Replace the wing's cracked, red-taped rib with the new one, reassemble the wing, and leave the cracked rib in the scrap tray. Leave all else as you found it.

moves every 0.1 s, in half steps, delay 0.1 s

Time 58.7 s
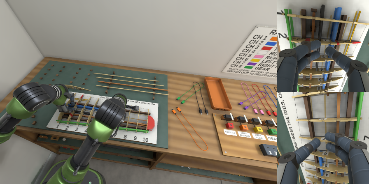C551 R481638324502597525489525404009t500487646i512512646m488512646e429629236 L417638332501599513510487599008t500513646i512488647m488488647e344627280

R445502429510498500500 L458502426506500501500
R456506446508498501500 L468506441506498501500
R470512463506500501500 L477510459
R481518477 L487516474
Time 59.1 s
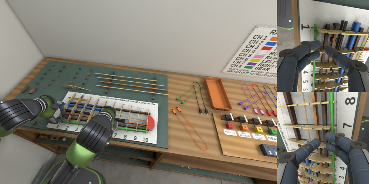C551 R473638315502595530490530405009t500487646i512512646m488512646e417628224 L411638321501598517510483598008t500513646i512488647m488488647e335629276

R490518488502500499500 L493516488
R495512494
hold
L499500498
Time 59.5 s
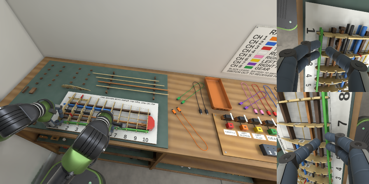C551 R472641313503595531490531405009t500487646i512512646m488512646e415627221 L410641320501598517510483598008t500513646i512488647m488488647e333629275

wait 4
L502498499
hold
hold
L499500498
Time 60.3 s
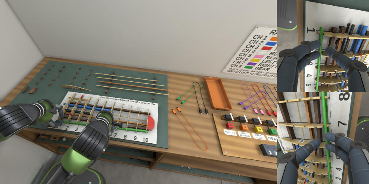C551 R472641313503595531490531405009t500487646i512512646m488512646e415627221 L410641320501598517510483598008t500513646i512488647m488488647e334629275

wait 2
R499506498 L496506498
R500514497 L496514498
R499520496 L497520497
R497522497 L499522498
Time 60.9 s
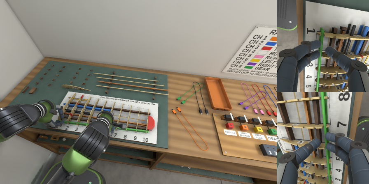C551 R472643313503595531490531405009t500487646i512512646m488512646e414627221 L410643319501598517510483598008t500513646i512488647m488488647e333629275

R499520498 L499520498
R499516498 L499518498
R499512498 L499514498
R499510498 L499510498
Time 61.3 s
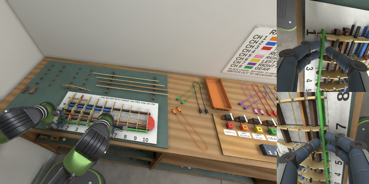C551 R472646313503595531490531405009t500487646i512512646m488512646e413626220 L410646319501598517510483598008t500513646i512488647m488488647e331629275

L499506498
hold
hold
hold
Rt500505500i500496500m500496500 Lt500495500i500505500m500504500
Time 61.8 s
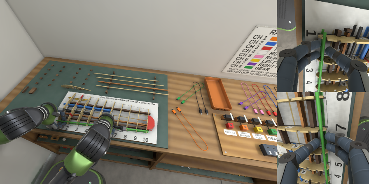C551 R472647313503595531490531405009t500487646i512512646m488512646e413626220 L410647319501598517510483598008t500513646i512488647m488488647e331629274

Rt500506500i500495500m500495500 Li500506500m500505500
Lt500495500m500505500
Rt500501500i500499500m500498500 Lt500498499i500502499m500501499
Rt500504498i500497499m500498499 Lt500495498i500504498m500503499
